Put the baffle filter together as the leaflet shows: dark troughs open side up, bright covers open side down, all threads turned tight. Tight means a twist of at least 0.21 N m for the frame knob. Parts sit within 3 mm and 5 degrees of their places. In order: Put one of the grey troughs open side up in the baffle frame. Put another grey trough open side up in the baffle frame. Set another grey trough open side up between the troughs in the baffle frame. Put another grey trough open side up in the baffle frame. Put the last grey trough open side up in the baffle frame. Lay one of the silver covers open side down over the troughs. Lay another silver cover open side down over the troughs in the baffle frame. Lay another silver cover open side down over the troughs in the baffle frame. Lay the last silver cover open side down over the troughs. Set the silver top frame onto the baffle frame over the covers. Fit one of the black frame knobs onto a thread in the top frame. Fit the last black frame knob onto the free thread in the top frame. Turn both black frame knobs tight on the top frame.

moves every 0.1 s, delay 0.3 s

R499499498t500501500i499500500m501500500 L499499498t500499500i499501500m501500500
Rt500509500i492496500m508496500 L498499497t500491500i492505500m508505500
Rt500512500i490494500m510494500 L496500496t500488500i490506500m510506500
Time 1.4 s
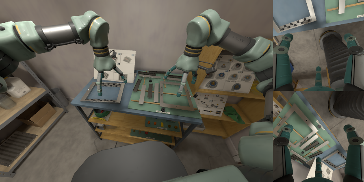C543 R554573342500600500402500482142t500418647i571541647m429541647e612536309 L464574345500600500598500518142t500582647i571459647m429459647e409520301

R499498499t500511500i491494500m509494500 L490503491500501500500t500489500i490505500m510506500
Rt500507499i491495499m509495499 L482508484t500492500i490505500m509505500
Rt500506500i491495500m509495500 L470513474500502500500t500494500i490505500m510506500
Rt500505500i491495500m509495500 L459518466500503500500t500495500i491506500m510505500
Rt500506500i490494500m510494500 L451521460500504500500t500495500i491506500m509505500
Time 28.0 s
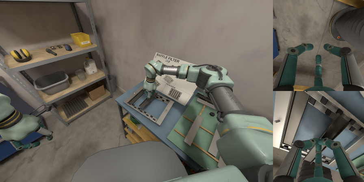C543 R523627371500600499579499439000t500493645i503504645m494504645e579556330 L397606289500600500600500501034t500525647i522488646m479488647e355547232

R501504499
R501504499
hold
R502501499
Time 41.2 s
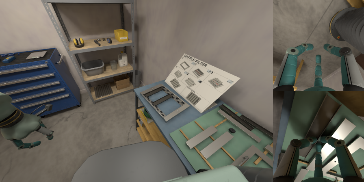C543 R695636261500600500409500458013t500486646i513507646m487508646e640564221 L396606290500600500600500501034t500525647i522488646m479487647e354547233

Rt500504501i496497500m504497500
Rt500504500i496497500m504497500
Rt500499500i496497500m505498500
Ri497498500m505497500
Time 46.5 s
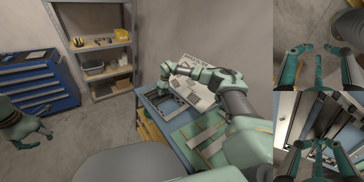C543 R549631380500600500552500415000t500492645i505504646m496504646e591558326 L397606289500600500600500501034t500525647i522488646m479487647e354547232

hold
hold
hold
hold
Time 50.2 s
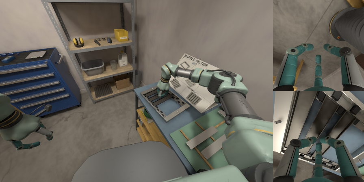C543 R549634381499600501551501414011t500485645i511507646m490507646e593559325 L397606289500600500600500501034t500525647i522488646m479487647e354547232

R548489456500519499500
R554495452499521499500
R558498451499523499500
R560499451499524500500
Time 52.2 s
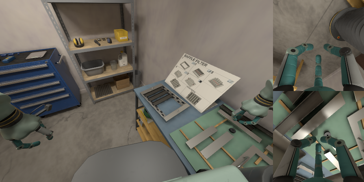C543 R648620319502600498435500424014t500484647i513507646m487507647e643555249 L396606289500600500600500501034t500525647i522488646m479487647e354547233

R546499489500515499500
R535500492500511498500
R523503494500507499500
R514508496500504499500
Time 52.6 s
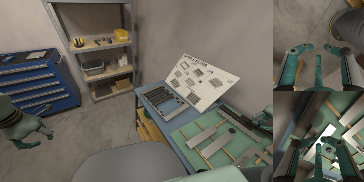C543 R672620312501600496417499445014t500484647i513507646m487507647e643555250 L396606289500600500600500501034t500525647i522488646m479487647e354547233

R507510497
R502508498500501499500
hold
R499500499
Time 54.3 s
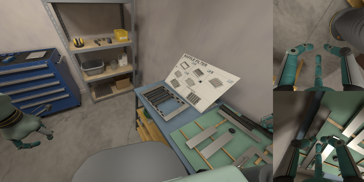C543 R686625308502600496410500457014t500484647i513507646m487507647e642555256 L396606289500600500600500501034t500525647i522488646m479487647e354547233

R502519494500500499500
R501515496
R500508498
hold
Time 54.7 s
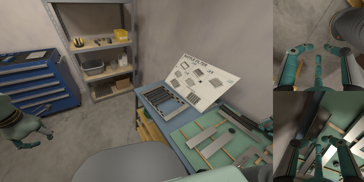C543 R687631306503600496410501457020t500482647i516509646m485509647e642556255 L396606289500600500600500501034t500525647i522488646m479487647e354547233

Rt500499500
Rt500499500
Rt500499500
Rt500503501i497498500m504498500
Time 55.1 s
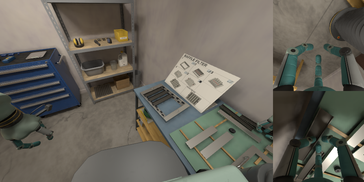C543 R688635306504600496410502457020t500483646i516509646m484509647e642556256 L396606289500600500600500501034t500525647i522488646m479487647e354547233

Rt500503501i496498500m505497500
Rt500504501i496498500
Rt500505500i496498500m505497500
Rt500505500i496497500m505497500
Rt500505500i496497500m505497500
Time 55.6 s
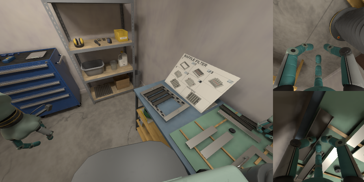C543 R688635306504600496410502457015t500484647i514508646m487508647e642556256 L396606289500600500600500501034t500525647i522488646m479487647e354547233

Rt500500499i496497500m505497500
R499502498t500499500i495497500m501499499
Ri495497500
Rt500512494i486492490m516490489
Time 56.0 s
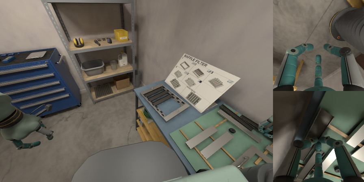C543 R688635306504600496410502457006t500489647i510506647m492505647e642556256 L396606289500600500600500501034t500525647i522488646m479487647e354547233

Rt500523486i474485476m529483476
Rt500531478i466480462m537479462
R499499498t500529480i466481465m536479464
R499495498
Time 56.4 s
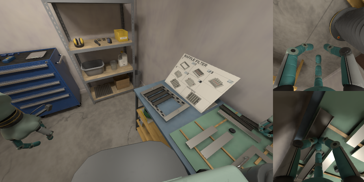C543 R688635306504600496410502457003t500488646i507504648m493504647e642556256 L396606289500600500600500501034t500525647i522488646m479487647e354547233

R498488498m535479464e500502496
R496475499500499500500t500528480
R491463500500497500500
R480462501501493500500
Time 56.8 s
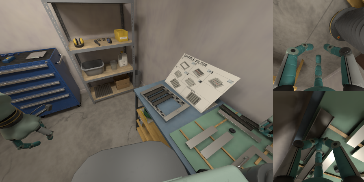C543 R688635306504600496410501457000t500492645i505503646m496503646e642556256 L396606289500600500600500501034t500525647i522488646m479487647e354547233

R466468503501488500500
R449479506501482500500e501498478
R436488510500477501500e500502481
R427495514500474501500
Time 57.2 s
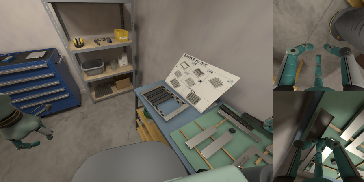C543 R686626306504600496411501455000t500492645i505503646m496503646e642555251 L396606289500600500600500501034t500525647i522488646m479487647e354547233

R423498516500472501500
R421499519501471502500
R421499521501471502500
R422498524500471502500
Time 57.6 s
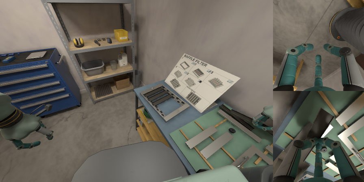C543 R667620309504600497423502436000t500492645i505503646m496503646e643555244 L396606289500600500600500501034t500525647i522488646m479487647e354547233

R424498526500471502500
R425498530500471502500
R427499532500471502500
R428499536500472501500
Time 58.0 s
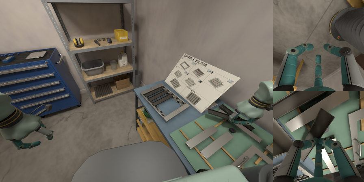C543 R636620318504600499455501411000t500492645i505503646m496503646e643554248 L396606289500600500600500501034t500525647i522488646m479487647e354547233

R430498538500472501500
R432498541500472502500e475498568 Le500500500
R435498543500471502500e469496568
R439497545500472501500e464494565
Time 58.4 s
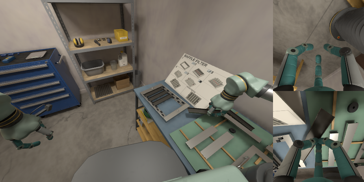C543 R610620329503600500489500401000t500492645i505503646m496503646e640554267 L396606289500600500600500501034t500525647i522488646m479487647e354547233

R444498544500474501500
R453500540500478501500
R462503534500482501500
R473509525501487501500
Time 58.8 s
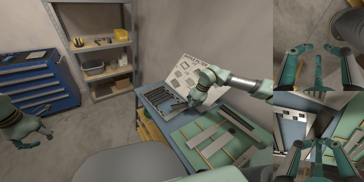C543 R589620343501600500521500402000t500492645i505503646m496503646e630553291 L396606289500600500600500501034t500525647i522488646m479487647e354547232

R482515517501491501500
R491519509501495500500
R496520504
R499517501500499500500
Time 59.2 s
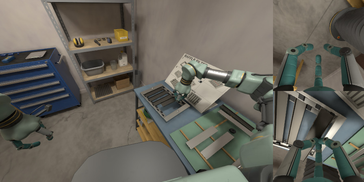C543 R572621357500600499546499411000t500492645i505503646m496503646e618554306 L397606289500600500600500501034t500525647i522488646m479487647e354547232

R500512499
R500507499
R501505499501500501500
R501505499
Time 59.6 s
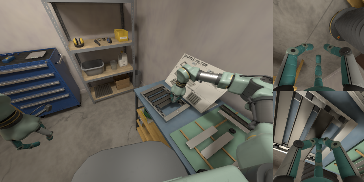C543 R569629361500600500552500414000t500492645i505503646m496503646e615557309 L397606289500600500600500501034t500525647i522488646m479487647e354547232

R501504499
R500502499
R500501499
hold
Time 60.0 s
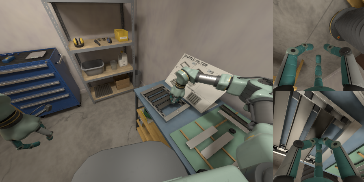C543 R569631361500600500552500414000t500492645i505503646m496503646e615559309 L397606289500600500600500501034t500525647i522488646m479487647e354547232

hold
hold
hold
hold
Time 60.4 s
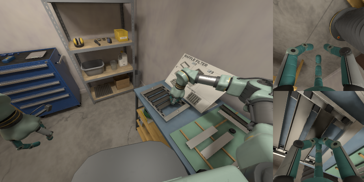C543 R569633361499600500552501414000t500492645i505503646m496503646e615559309 L397606289500600500600500501034t500525647i522488646m479487647e354547232

hold
R501499499
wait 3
R501502499501500499500
R501505499501500498500
R500507499502500497500
R499507500
R498504499
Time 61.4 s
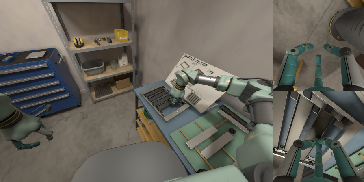C543 R569633361500600501552501414000t500492645i505503646m496503646e615559309 L397606289500600500600500501034t500525647i522488646m479487647e354547232

R497502498
R498501498500500501500
R500502498499500502500
R501503499499500503500
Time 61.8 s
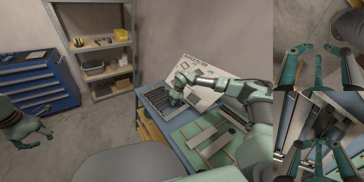C543 R569636361503600502552501414000t500492645i505503646m496503646e614561310 L397606289500600500600500501034t500525647i522488646m479487647e354547232

R501503499498500503500
hold
hold
hold
